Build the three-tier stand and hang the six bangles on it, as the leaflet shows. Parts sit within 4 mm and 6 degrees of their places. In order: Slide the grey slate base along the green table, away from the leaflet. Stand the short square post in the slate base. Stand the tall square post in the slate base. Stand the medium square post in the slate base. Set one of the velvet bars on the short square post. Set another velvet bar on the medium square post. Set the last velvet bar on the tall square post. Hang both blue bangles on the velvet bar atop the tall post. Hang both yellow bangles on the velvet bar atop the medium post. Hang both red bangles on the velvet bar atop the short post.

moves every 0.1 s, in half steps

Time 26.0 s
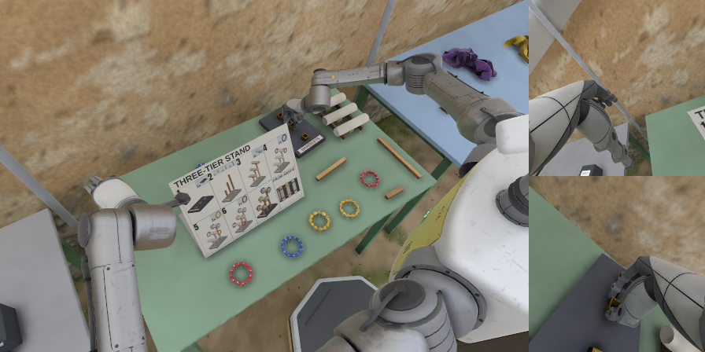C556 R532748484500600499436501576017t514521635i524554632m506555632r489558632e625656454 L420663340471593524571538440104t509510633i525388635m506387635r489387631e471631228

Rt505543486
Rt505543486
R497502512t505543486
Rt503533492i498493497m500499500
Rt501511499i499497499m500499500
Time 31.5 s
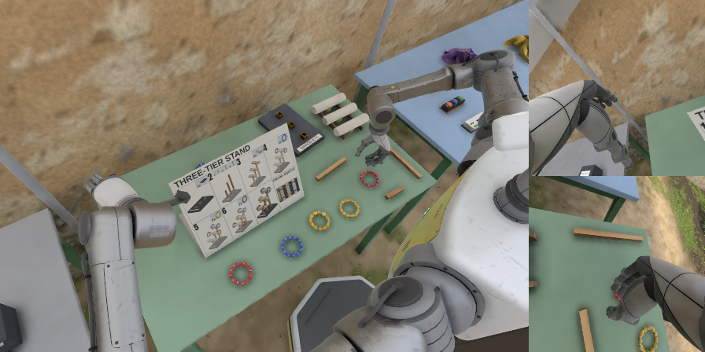C556 R601738435457590498589542480030t515527634i525574635m506574635r489574631e673648448 L420664341471593524571537440104t509510633i525388635m506387635r489387631e471630227

R539500471491536495500
R542500472490534493500
R542500472490534493500
R543498469491534491500
R542498467490534489500
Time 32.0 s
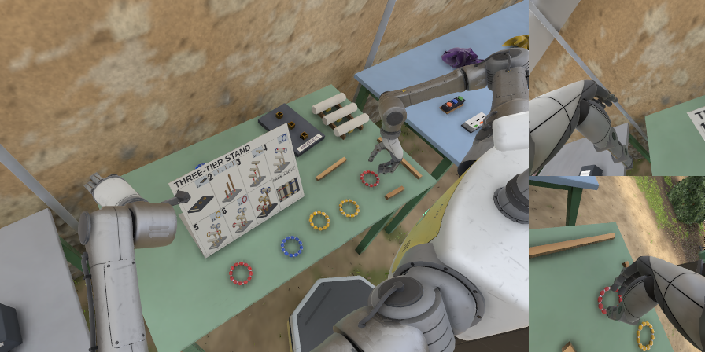C556 R612739427464593504579533449030t515527634i525574635m506574635r489574631e680644445 L420664341471593524571537440104t509510633i525388635m506387635r489387631e471631227

R544498466490532487500
R547498467491532485500
R546498466492530482500
R545498464491528480500
R545498464490528478500
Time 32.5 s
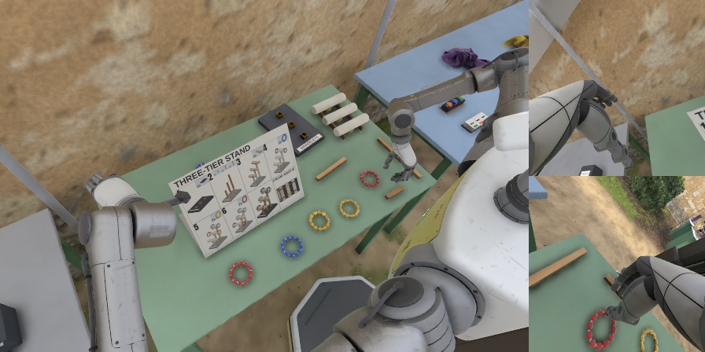C556 R624739418481598504565516426030t515527634i525574635m506574635r489574631e685642442 L420664341471593524571537440104t509510633i525388635m506387635r489387631e471631228

R544500462490528478500
R543504465491524480500
R538512467492520482500
R527522477493514485500
R517528485496508491500
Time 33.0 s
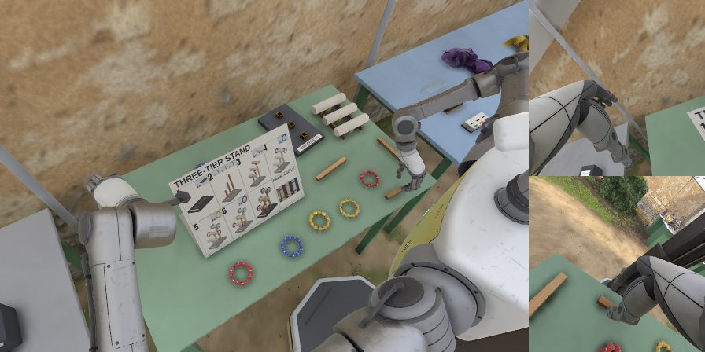C556 R634742410497600499551501414030t515527634i525574635m506574635r489574631e687644441 L420664341471593524571537440104t509510633i525388635m506387635r489387631e471631228

R510526493
R505520496
R501510497
hold
hold
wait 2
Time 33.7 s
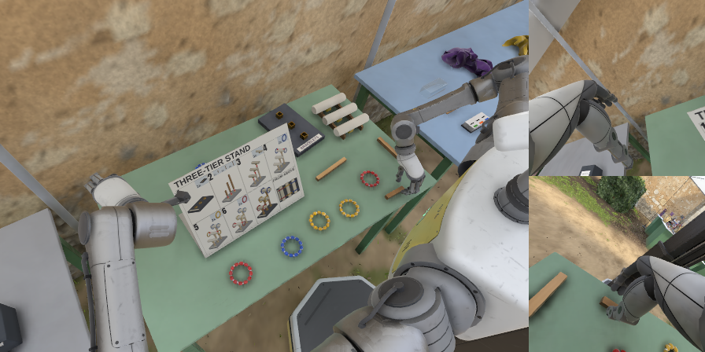C556 R635746410498600499551500414030t515527634i525574635m506574635r489574631e687647440 L420664341471593524571537440104t509510633i525388635m506387635r489387631e471631228

hold
R500500500
hold
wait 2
R501502497
R501506497
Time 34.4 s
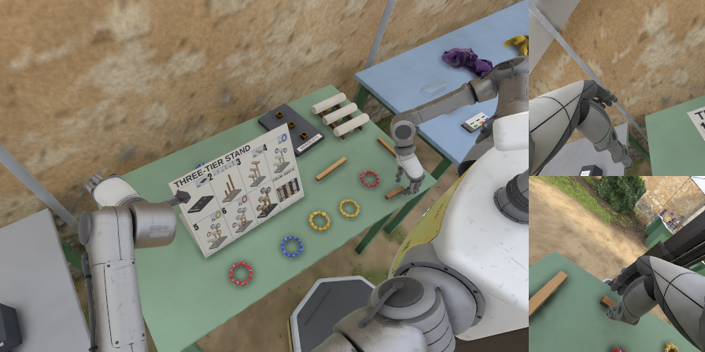C556 R635747410498600499551500414030t515527634i525574635m506574635r489574631e687648440 L420664341471593524571537440104t509510633i525388635m506387635r489387631e471631228

R503510497
R503510497
R501510497
R502510499502500499500
R504510498
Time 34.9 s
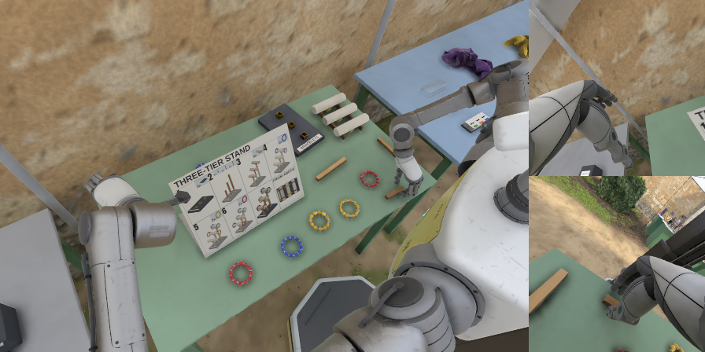C556 R635750410498600499551500414030t515527634i525574635m506574635r489574631e686650440 L420664341471593524571537440104t509510633i525388635m506387635r489387631e471631228

R504510498
R501510497
R501510497
R501510497
R502510499
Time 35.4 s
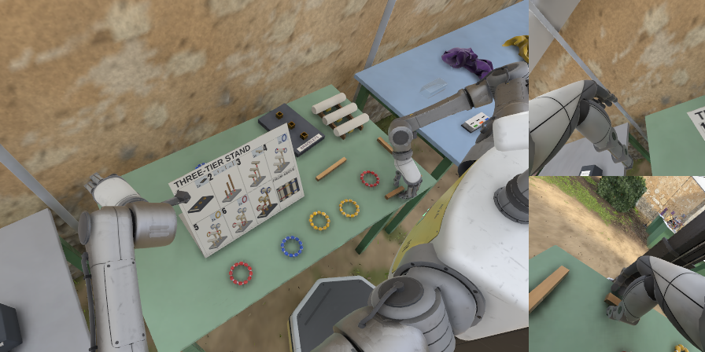C556 R635753409498600499551500414030t515527634i525574635m506574635r489574631e686653439 L420664341471593524571537440104t509510633i525388635m506387635r489387631e471631228

R502510499
R502512499
R502512499
R502498499t500501500
hold
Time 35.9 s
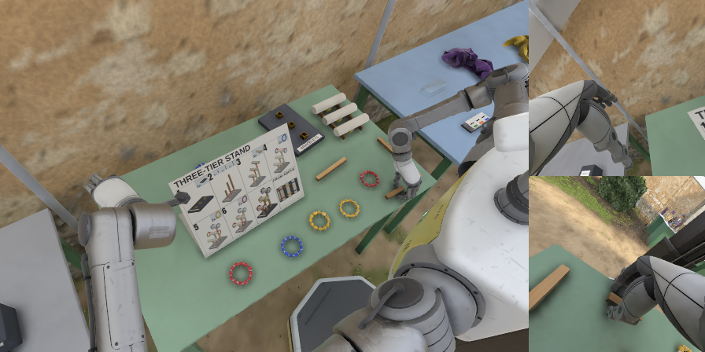C556 R635754409499600500551500414030t515527634i525574635m506574635r489574631e686654439 L420664340471593524571537440104t509510633i525388635m506387635r489387631e471631228

R500500500
hold
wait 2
Rt500501500i500498500m500499500r500498500
Rt501504500i500495500m500495500r500495500
Rr500495500
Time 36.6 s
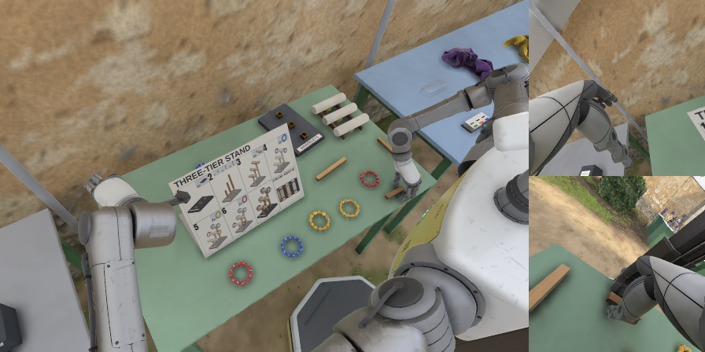C556 R635754409499600499551500414027t515529634i525572636m506573635r489572631e686654439 L420664341471593524571537440104t509510633i525388635m506387635r489387631e471631228

Rt501504500i500494500m501495500r500495500
Rt501504500i500495500m501495500r500495500
Ri500494500m500495500r500495500
Rt501503500i500494500m500495500r500495500
Rt501504500i500494500m500495500r500495500
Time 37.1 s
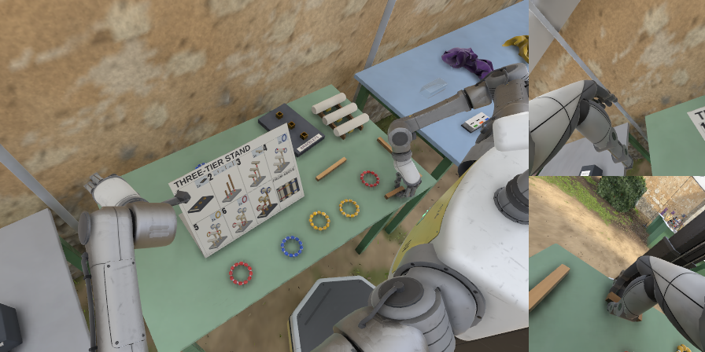C556 R635754409499600499551500414014t516534634i525565636m507565635r489564632e686654439 L420664341471593524571537440104t509510633i525388635m506387635r489387631e471631228

R502500499501500497500t500499500i500499499m500495500r500495500
Rt500505499i499496499m500499500r500499499
R500498500500500500500t502515495i498492497m500498498r500498499
R500492500t503524491i498487495m499496497r500498499
R502482499t503525491i498486495m499494497
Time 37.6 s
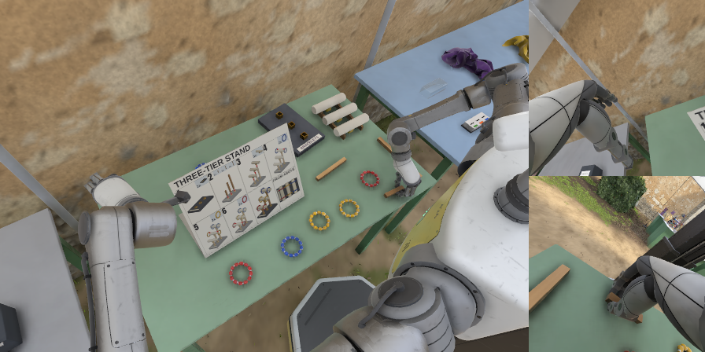C556 R635753410499600499551500414011t516535634i525563636m507563635r489562631e686654440 L420664341471593524571537440104t509510633i525388635m506387635r489387631e471631228

R501468497499500503500t502524491i498485494r500497499
R495450498495502503500t502523491r500496499
R488434497489504505500t502523491
R478420499484508508500t502523491
R469416499476512509500t502523491r500496498
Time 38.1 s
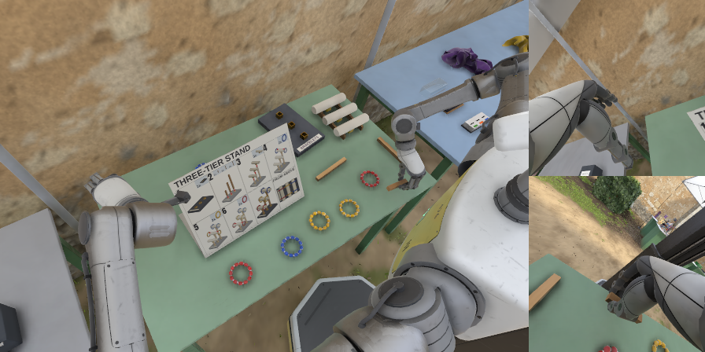C556 R632739409496600492548495412010t516536634i525562636m506562635r489561632e688643440 L420664341471593524571537440104t509510633i525388635m506387635r489387631e471631228

R463416502470514512500t502523491
R461420502469514514500t502523491
R460428503468514517500t502524492
R460434503468514517500t502524492r500497499
R462438504468514517500t502524492
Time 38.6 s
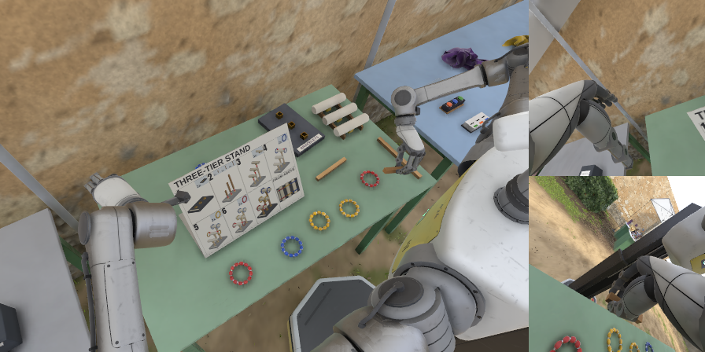C556 R621718409481592467539476411010t516535634i525562636m506562635r489561631e689635440 L420664341471593524571537440104t509510633i525388635m506387635r489387631e471631228

R463440506468514517500t502524491
R464444508467514520500t502524491
R465446510467514520500t502524491
R466448512469514519500t501524491
R468452512469514519500t501524491
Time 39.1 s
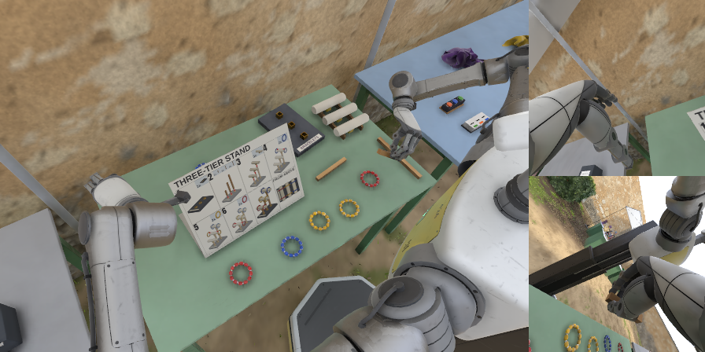C556 R610702411462575446533456416010t516536634i525562636m506562635r489561631e690636440 L420664341471593524571537440104t509510633i525388635m506387635r489387631e471631228

R469454514467514520500t501524491
R469454514467514520500t501524491
R470456516469514519500t501524491
R472460515469512519500t501524491
R473462517469512519500t501524491
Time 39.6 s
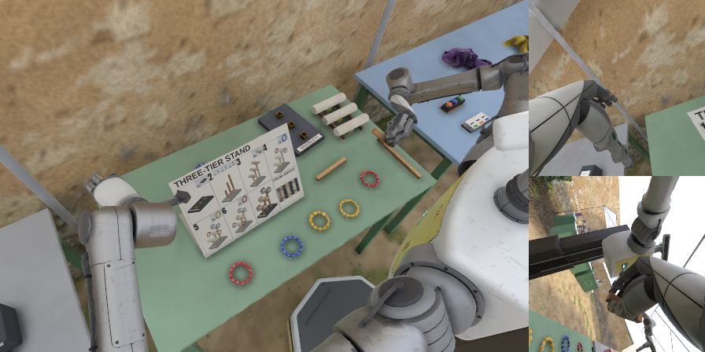C556 R601689415445549433533439428010t516536634i525562636m506562635r489561631e689644439 L420664341471593524571537440104t509510633i525388635m506387635r489387631e471631228

R473464519469514519500t501524491
R476466520468514517500t501524491
R476468520468514517500t501524491
R476470520468514517500t501524491
R478474519468514517500t501524491
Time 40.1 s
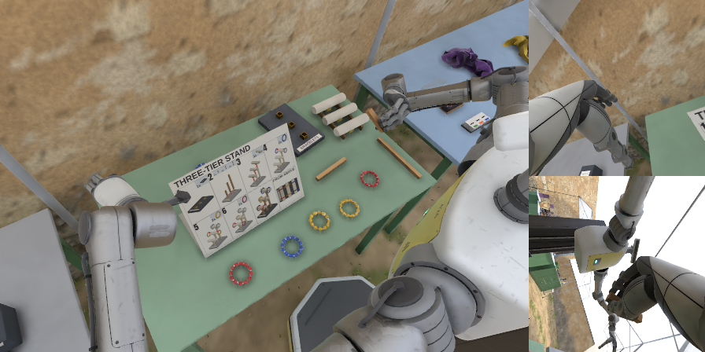C556 R594679421431519430536425444010t516536634i525562636m506562635r489561631e687655438 L420664341471593524571537440104t509510633i525388635m506387635r489387631e471631228

R479476521468514517500t501524491
R480476523468514517500t501524491
R480478523469514514500t501524491r500496498
R480482523469514514500t501524491
R480484523467514515500t500524491e484542490
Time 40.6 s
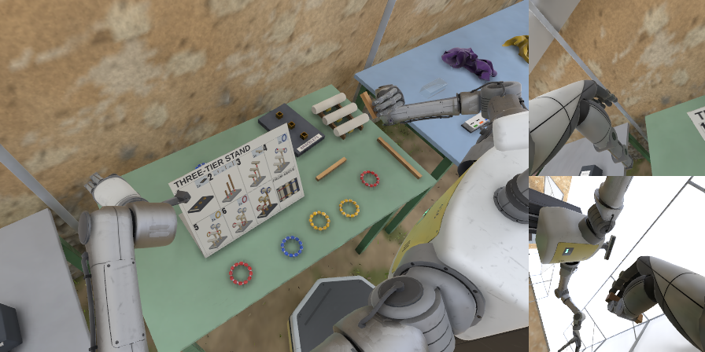C556 R587672428422489438541417463010t516535634i525562636m506562635r489561631e685667435 L420664341471593524571537440104t509510633i525388635m506387635r489387631e471631228

R480484523467514513500t500524491r500497499
R481486522467514513500t500524491
R482490524468514512500t500524491
R482492524467514511500t500524491
R482494524467514511500t500524491
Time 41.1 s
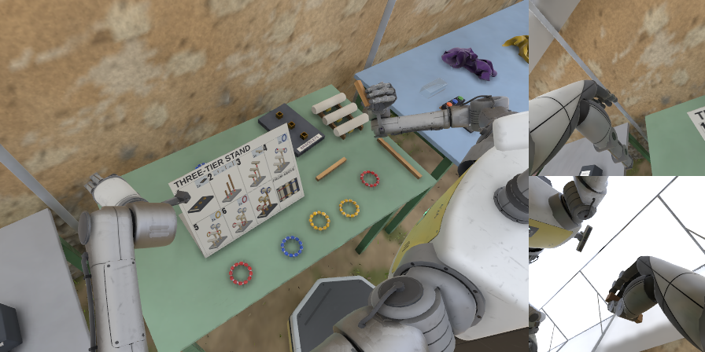C556 R582668435418463456547414484010t516536634i525562636m506562635r489561631e681677431 L420664341471593524571537440104t509510633i525388635m506387635r489387631e471630227

R484498523467514511500t500524491
R484500523467514509500t500524491
R484500523467516509500t500524491
R484502523466516507500t500524491
R484506523466514507500t500524491
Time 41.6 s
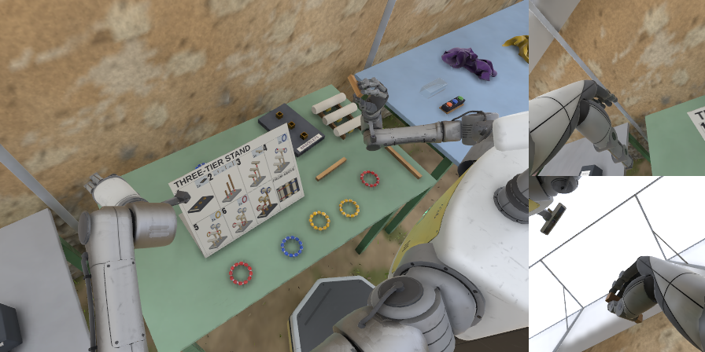C556 R577667443418447478554416502010t516536634i525562636m506562635r489561631e678688425 L420664341471593524571537440104t509510633i525388635m506387635r489387631e471630228

R484508523466514507500t500524491e484534481
R484510523468514506500t500524491
R484510523467514504500t500524491
R486512522465514505500t500524491
R485514520465514505500t499524491
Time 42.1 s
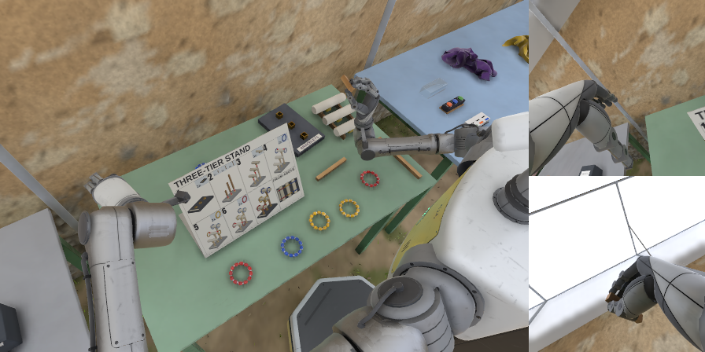C556 R572670451421440509560424523010t516536634i525562636m506562635r489561631e674697418 L420664341471593524571537440104t509510633i525388635m506387635r489387631e471631228

R483518521464512503500t499524491
R483520521464512503500t499524491
R483522521466512503500t499524491
R484524518466512503500t499524491
R484526518463512502500t499524491e477526473
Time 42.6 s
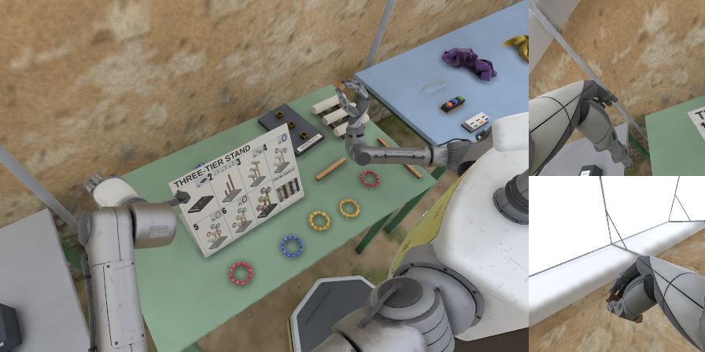C556 R567677458425445537566436539010t516536634i525562636m506562635r489561631e669706410 L420664340471593524571537440104t509510633i525388635m506387635r489387631e471631228

R483526517463512502500t499524491
R481530516463510502500t499524491
R481532516463508502500t499524491
R481534516463508502500t499524491
R481536516465508501500t499524491
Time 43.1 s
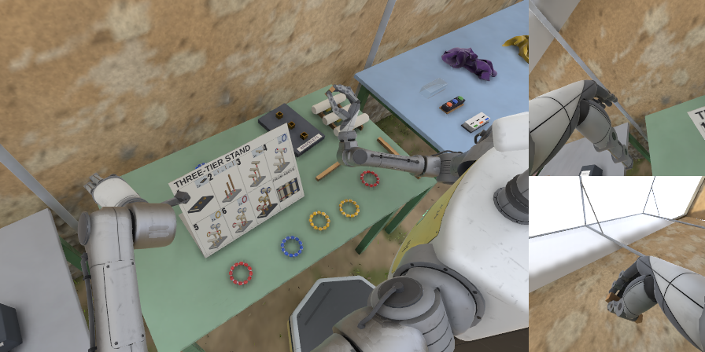C556 R561686464430460560571453552010t516536634i525562636m506562635r489561631e662713402 L420664340471593524571537440104t509510633i525388635m506387635r489387631e471631228

R480538514464506499500t499524491
R479540512462506500500t499524491e471516485
R481540511463506502500t499524491
R480540509465504501500t499524491
R489526505478502499500t498524491
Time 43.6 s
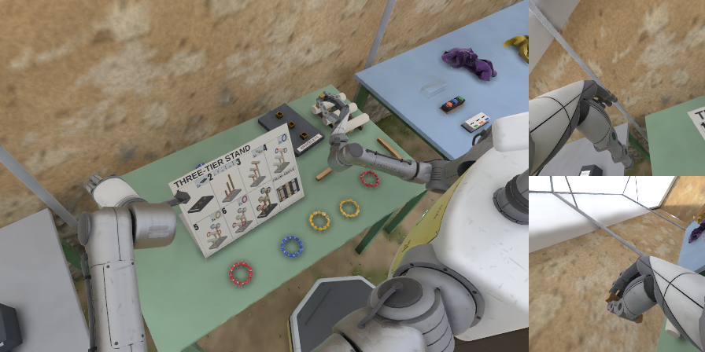C556 R555698468434482573575472561010t516536634i525562636m506562635r489561631e654718397 L420664340471593524571537440104t509510633i525388635m506387635r489387631e471631228

Rt498524491
Rt498524491
Rt498524491
R503498501t498524491
Rt498524491
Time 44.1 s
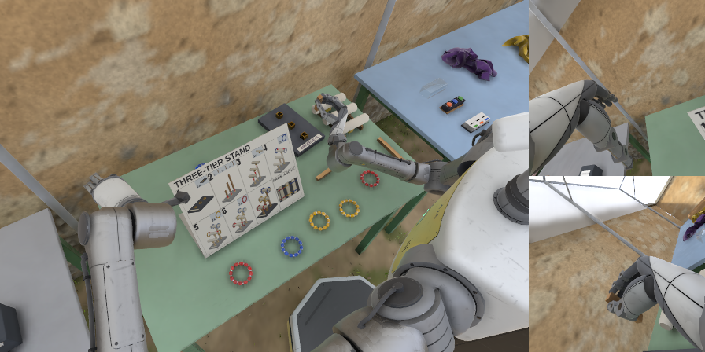C556 R555699468434485574575474561010t516535634i525562636m506562635r489561631e654718397 L420664340471593524571537440104t509510633i525388635m506387635r489387631e471631227

R496512502492500502500t498524491
R486534504477500502500t498524491
R481550507466500503500t498524491
R477560506463500502500t498524491
R478562504465500501500t498524491
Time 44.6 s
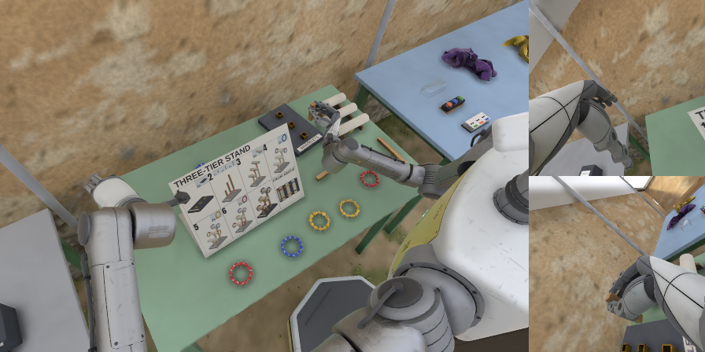C556 R550712469434502575575491566010t516535634i525562636m506562635r489561631e649720394 L420664340471593524571537440104t509510633i525388635m506387635r489387631e471631228

R482562504470500501500t498524491e477502498
R488558503477498502500t498524491e485500500
R495552503486498502500t498524491e490502498
R500538500494500501500t498524491
R502524499497500499500t497524491
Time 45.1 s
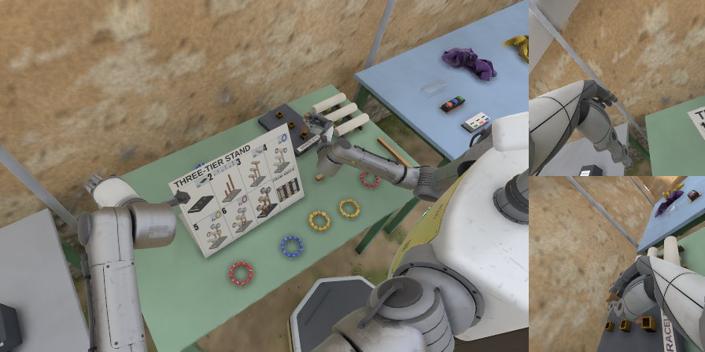C556 R547726470434512574575502567010t516535634i525562636m506562635r489561631e645721393 L420664340471593524571537440104t509510633i525388635m506387635r489387631e471631227

R504514500t497523491
Rt497524491m501495498
Rt497524491
Rt497524491m500495498
Rt497523491
R502498499t497523491
R502498499498500501500t497523491
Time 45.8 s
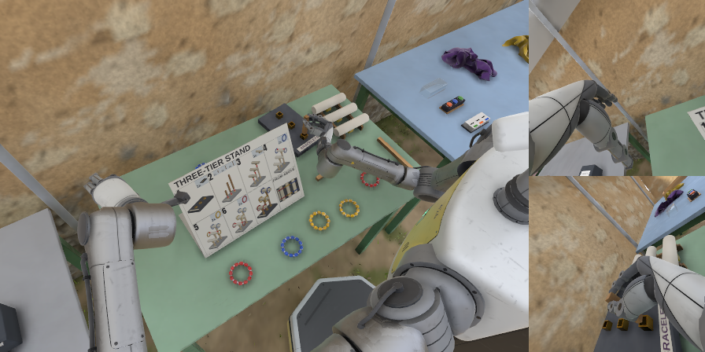C556 R547727470434513574574501567010t516535634i525562636m507562635r489561631e645721392 L420664340471593524571537440104t509510633i525388635m506387635r489387631e471630227

R505502502495502504500t497523491
R509504505492502506500t497523492
R508506503492502506500t497523492
R505506502t497523492
Rt497524491
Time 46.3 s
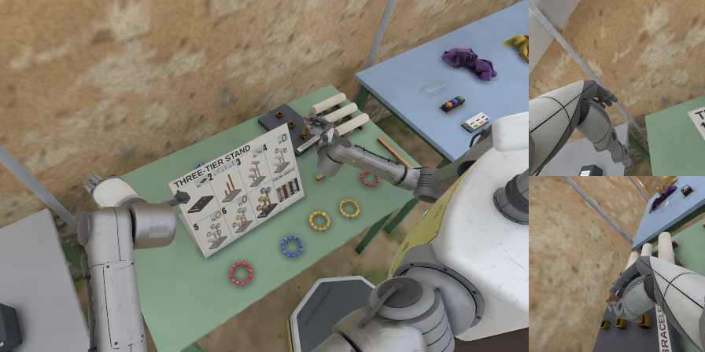C556 R548728471434514574575508565011t516535634i525562636m507562635r489561631e645721392 L420664340471593524571537440104t509510633i525388635m506387635r489387631e471630227

R503502503t497524491
R502504504t497524491
R503502505t497524491
R503502505t497524491
R504502505t497524491
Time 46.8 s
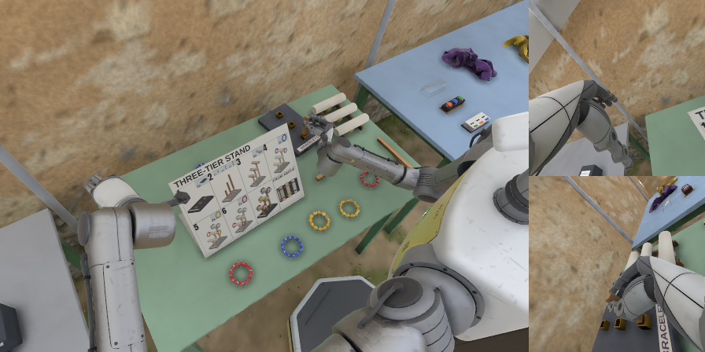C556 R548729472434514574575508565010t516535634i525562636m507562635r489561631e645721392 L420664340471593524571537440104t509510633i525388635m506387635r489387631e471630227

R503504503503500501500t497524491
R504506498509500500500t497524491
R501508493513500499500t497524491
R502508490514500498500t497523491
R502510490513500499500t497523491
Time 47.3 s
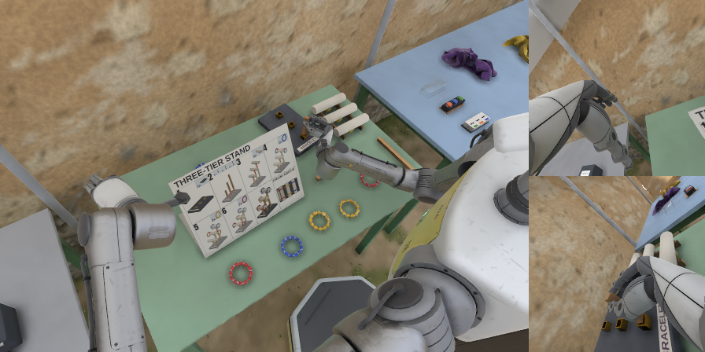C556 R548730471434508575575502566010t516535634i525562636m507562635r489561631e644722391 L420664340471593524571537440104t509510633i525388635m506387635r489387631e471631228

R502512490513500499500t497523491
R502514490513500499500t496523492
R503512492511500499500t497524491i497486495
R503506492509500500500t496524491
R505506496t496524491
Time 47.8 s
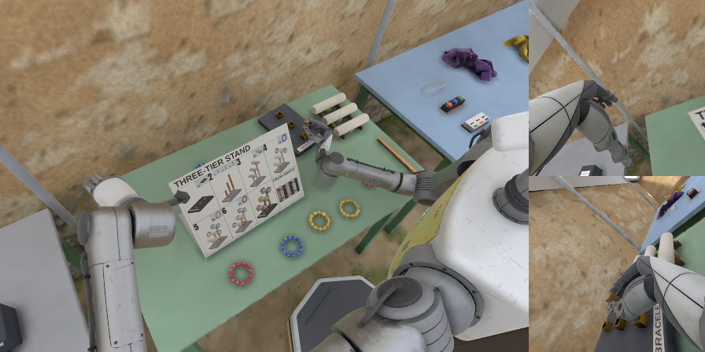C556 R548732468434501575575495566010t516535634i524562636m507562635r489561631e644722389 L419664341471593524571537440104t509510633i525388635m506387635r489387631e471631228

R504508498t496523491
R502510499t496523491
R502510499t496523491
Rt496523491
R503502501t496523491
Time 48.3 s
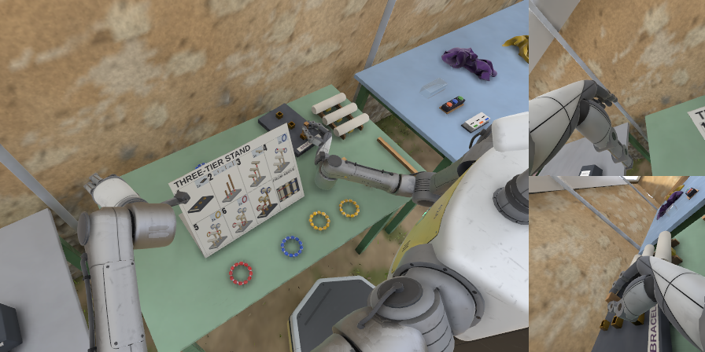C556 R548734468434500575575494566010t516536634i524563636m507562635r489561631e643723389 L420664340471593524571537440104t509510633i525388635m506387635r489387631e471630227

R503500501t496523491
Rt496523491
Rt496519494i499488496m500496498
Rt498507498i500495498m500498499r500499500
Rt500499500i499500500m500501500r500501500
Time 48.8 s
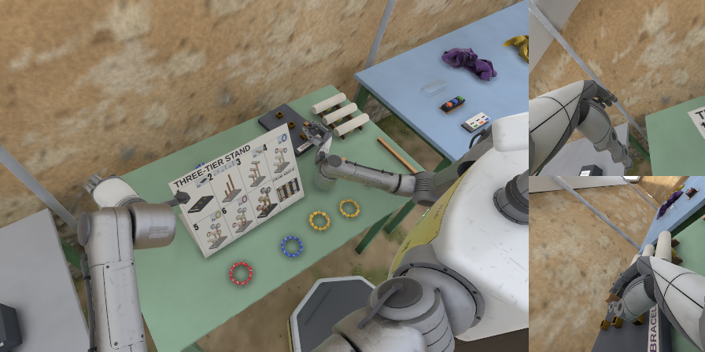C556 R548734468434500575575494566012t516534634i525563636m507562635r489561631e643723389 L420664340471593524571537440104t509510633i525388635m506387635r489387631e471631228

Ri499501500
Ri499501500m500501500r500501500
Rt500500499i500501500m500501500r500501500
Rt500498500i500503500m500503500r500503500
Rt499494500i500508499m500507500r500508500
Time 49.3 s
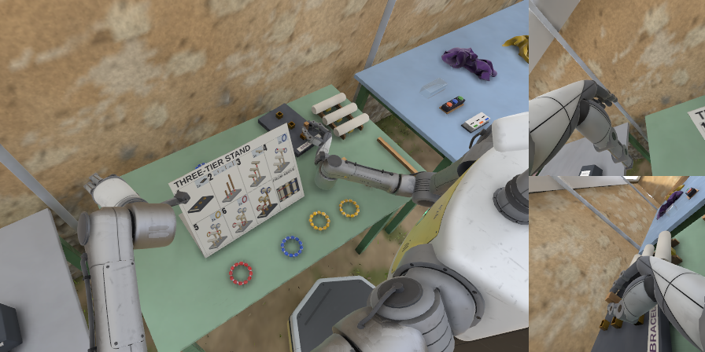C556 R548735468434500575575494566016t516533633i524565636m507565635r489563631e643723389 L420664340471593524571537440104t509510633i525388635m506387635r489387631e471631228

Rt499492500i500509499m500509500r500509500
Rt499495500r500508500
Rt500499500i501503500
hold
Rr500501500
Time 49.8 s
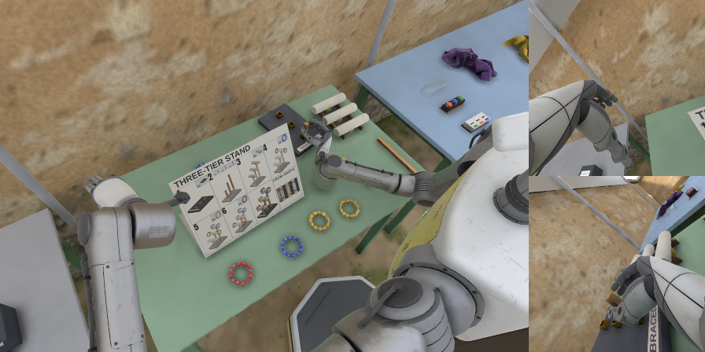C556 R548735468434500575575494566030t515527634i525574635m507574635r489574631e643723389 L420664340471593524571537440104t509510633i525388635m506387635r489387631e471630227

R505498496
R509498491
R518498483
R526494475
R536486468501502497500e533500485
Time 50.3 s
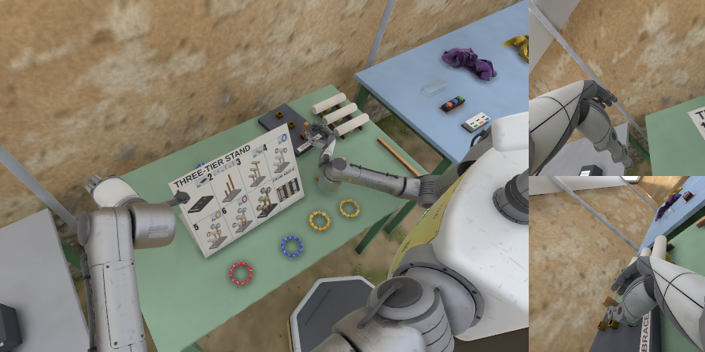C556 R552734464434501575575494566030t515527634i525574635m507574635r489574631e647723386 L420664340471593524571537440104t509510633i525388635m506387635r489387631e471630227

R540474464501504497500e536500483
R547462467497510495500
R551452476495516489500
R555448486491520485500
R556452492490524483500
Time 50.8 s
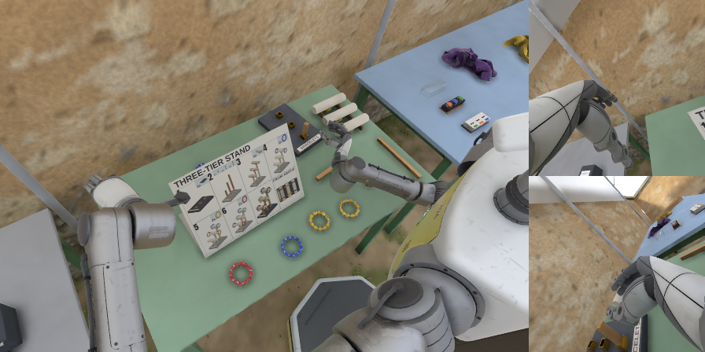C556 R565723457445511583582489556030t515527634i525574635m507574635r489574631e656723380 L420664340471593524571537440104t509510633i525388635m506387635r489387631e471631228

R555458499487526482500
R553462500484526481500
R552464502484524481500e490502498
R549466506482522480500
R545468508478520481500
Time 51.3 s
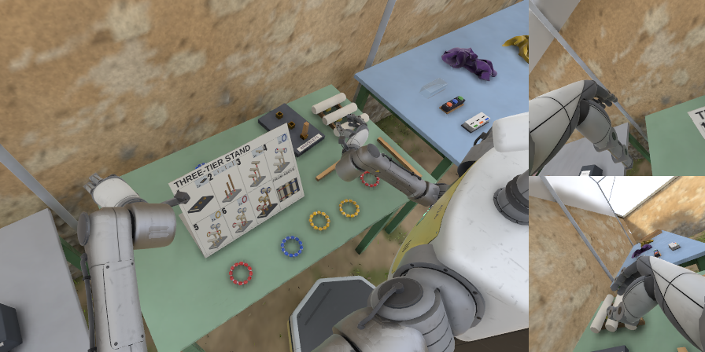C556 R579714458467533588589480540030t515527634i525574635m507574635r489574631e655724377 L420664340471593524571537440104t509510633i525388635m506387635r489387631e471631228

R542468509476520482500e467508491
R538468511477518484500e454510482
R535470513475516485500e453508493
R533472513473514484500
R532474516473512484500
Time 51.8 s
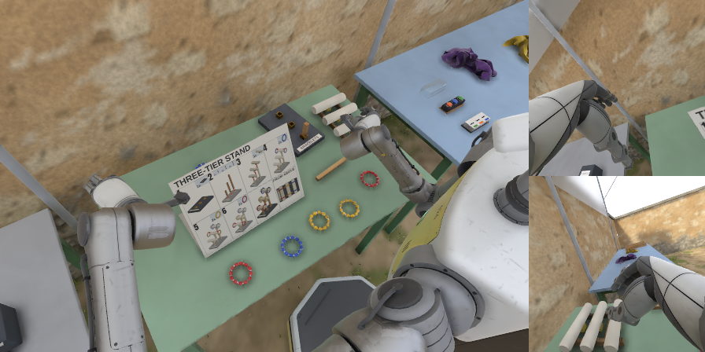C556 R588708460485555582591476533030t515527634i525574635m507574635r489574631e645725376 L419664340471593524571537440104t509510633i525388635m506387635r489387631e471631228

R532476516472510487500
R531480514470510487500
R533484513470508487500
R535490513469506490500e467494524
R540498510469504490500e460498503
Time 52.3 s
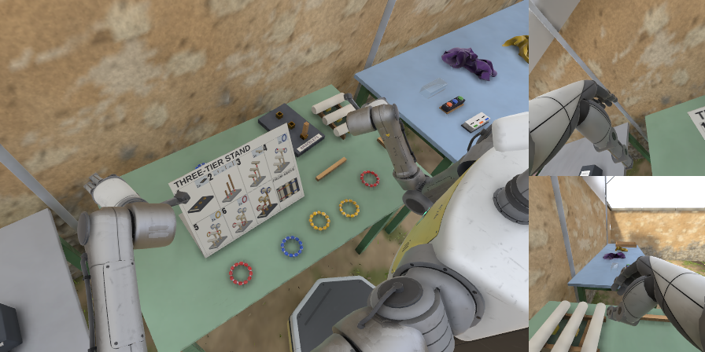C556 R598704463499579562591475534030t515527634i525574635m507574635r489574631e637724384 L420664340471593524571537440104t509510633i525388635m506387635r489387631e471631228

R543506507467502491500e455502488
R550514503466500494500e460504481
R557524500464500494500e471502480
R565536497464498494500e486504480
R569546492465496496500e501504478
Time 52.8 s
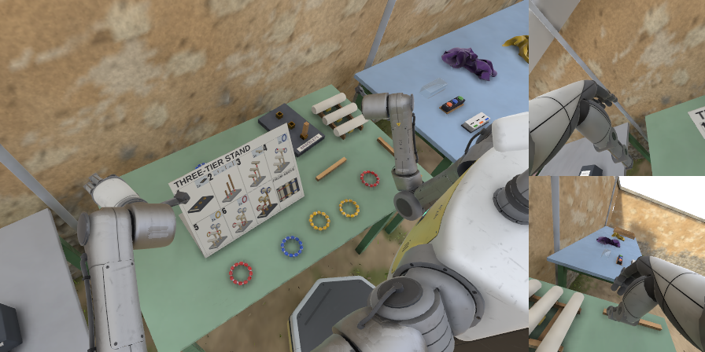C556 R611711463503593536589481541030t515527634i525574635m507574635r489574631e629725379 L419664340471593524571537440104t509510633i525388635m506387635r489387631e471630227

R575554490468494497500e520506477
R576560487469494499500e534506478
R575566485471494500500
R570570485474492501500
R562574487479492503500
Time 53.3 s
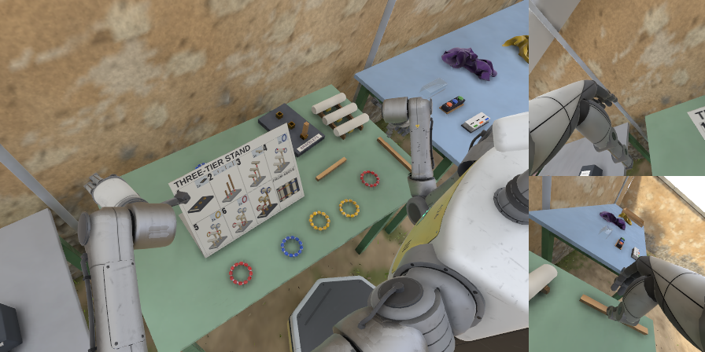C556 R632730458502600506586495551030t515527634i525574635m507574635r489574631e638726372 L420664340471593524571537440104t509510633i525388635m506387635r489387631e471630227

R552574489484494503500
R538566491489496501500
R523554494494498501500
R514540496
R506524499
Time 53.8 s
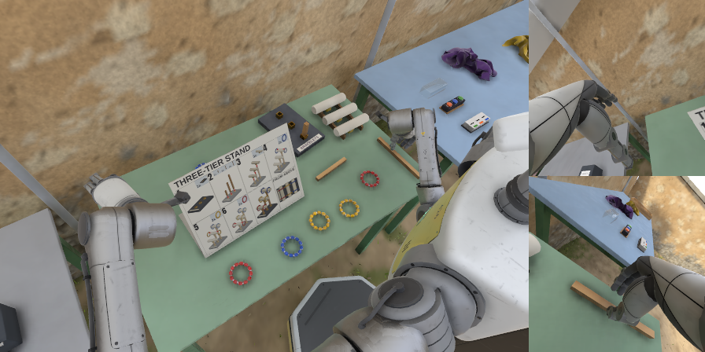C556 R639745456501600499584500554030t515527634i525574635m507574635r489574631e644727364 L420664340471593524571537440104t509510633i525388635m506387635r489387631e471631228

R502510499
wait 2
R503500501
hold
R503506501
R502514499
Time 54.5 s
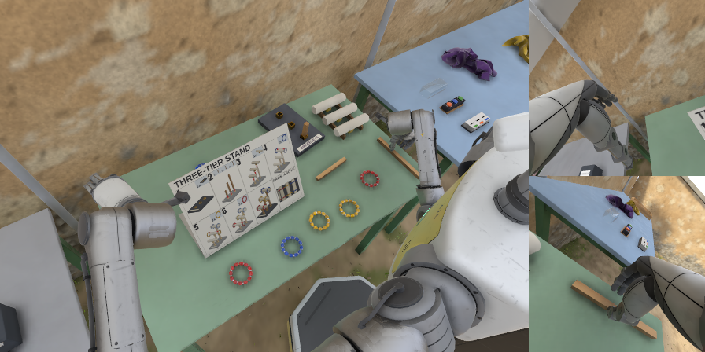C556 R639746456501600499584500554030t515527634i525574635m507574635r489574631e644727363 L420664340471593524571537440104t509510633i525388635m506387635r489387631e471631228

R502524499
R503530501
R501528502
R500524500
R502514499
